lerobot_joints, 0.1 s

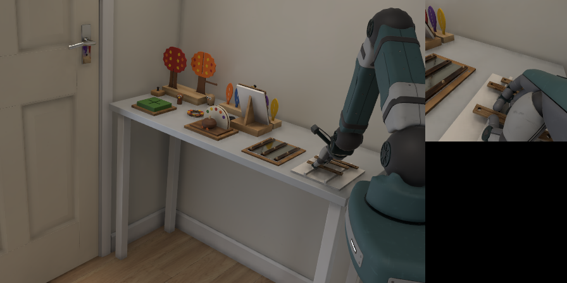R joints 84 51 110 -28 46, 158 -594 20, 46 -25 -85, -48 -88 0, 2, tips 18 34 106, 19 58 108, 7 43 66. Torso joints 606. Base. Camera 349 895 681, 9 -92 -39, -99 -14 9
{"j1.pos": 84.0, "j2.pos": 51.2, "j3.pos": 109.9, "j4.pos": -28.3, "j5.pos": 45.7, "grip.pos": 2, "thumb_x.pos": 17.7, "thumb_y.pos": 33.6, "thumb_z.pos": 106.2, "index_x.pos": 18.8, "index_y.pos": 58.2, "index_z.pos": 108.1, "middle_x.pos": 6.5, "middle_y.pos": 43.2, "middle_z.pos": 66.0, "t1.pos": 606.3, "forward.pos": 0.0, "left.pos": 0.0, "turn_left.pos": 0.0}

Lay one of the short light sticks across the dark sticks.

{"j1.pos": 84.1, "j2.pos": 48.5, "j3.pos": 109.5, "j4.pos": -25.1, "j5.pos": 45.5, "grip.pos": 0, "thumb_x.pos": 17.7, "thumb_y.pos": 36.9, "thumb_z.pos": 104.4, "index_x.pos": 19.3, "index_y.pos": 54.4, "index_z.pos": 106.3, "middle_x.pos": 6.5, "middle_y.pos": 44.3, "middle_z.pos": 64.2, "t1.pos": 606.4, "forward.pos": 0.0, "left.pos": 0.0, "turn_left.pos": 0.0}
